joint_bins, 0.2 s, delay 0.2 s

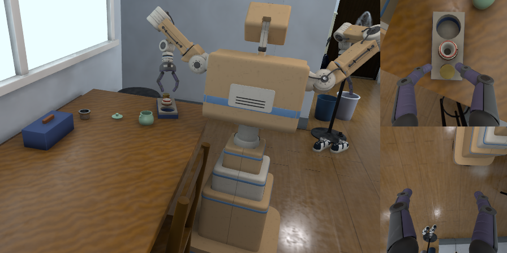R joints 156 42 -139 106 -84 43 45, 336 -381 193, -10 0 -100, 0 100 0, 126, tips 0 -74 146, 0 74 147. L joints 4 129 -21 120 -69 45 51, 150 481 102, -37 -22 -90, -50 87 0, 47, tips 0 32 146, 0 -32 147. Torso joints 357. Base. Camera -1460 -138 698, 87 26 -43, 32 -95 7

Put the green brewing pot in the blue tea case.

128 128 128 128 128 128 128 255 128 128 128 128 128 128 135 128 128 138 129 127 137 97 128 128 128 128 128 128 128 128 128 128
